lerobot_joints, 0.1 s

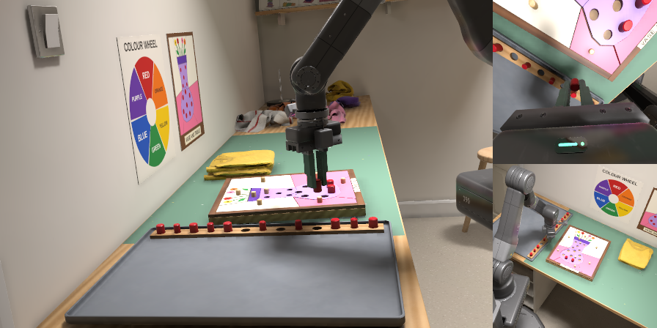R joints 15 39 102 1 39 53, 453 -168 98, 0 1 -100, -93 -37 -1, 17. Torso joints 430. Base. Camera 733 960 420, -11 -97 -23, -98 14 -10
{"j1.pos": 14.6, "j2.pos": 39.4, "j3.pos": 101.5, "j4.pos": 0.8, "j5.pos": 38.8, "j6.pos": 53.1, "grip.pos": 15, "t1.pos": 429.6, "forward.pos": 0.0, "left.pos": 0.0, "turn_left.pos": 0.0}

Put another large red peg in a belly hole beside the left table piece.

{"j1.pos": 21.8, "j2.pos": 39.5, "j3.pos": 100.8, "j4.pos": 0.0, "j5.pos": 39.5, "j6.pos": 58.1, "grip.pos": 9, "t1.pos": 429.6, "forward.pos": 0.1, "left.pos": 0.0, "turn_left.pos": 0.0}
